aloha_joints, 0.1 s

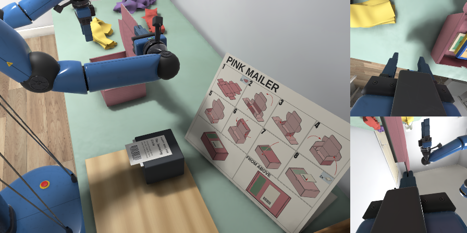R joints 6 26 62 90 -96 88, 584 -46 257, 0 100 0, -100 0 1, 2. L joints 8 6 106 0 -112 -8, 461 270 122, 0 0 -100, 0 -100 0, 55. Torso joints 773. Base. Camera 316 -913 713, 30 67 -68, 91 -42 0
[0.140, 0.110, 1.846, -0.004, -1.957, -0.145, 0.58, 0.106, 0.447, 1.089, 1.567, -1.676, 1.541, 0.02, 0.773, 0.000, 0.000, 0.000]

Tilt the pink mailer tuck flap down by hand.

[0.140, 0.110, 1.847, -0.004, -1.957, -0.145, 0.58, 0.106, 0.439, 1.101, 1.568, -1.678, 1.526, 0.00, 0.773, 0.000, 0.000, 0.000]
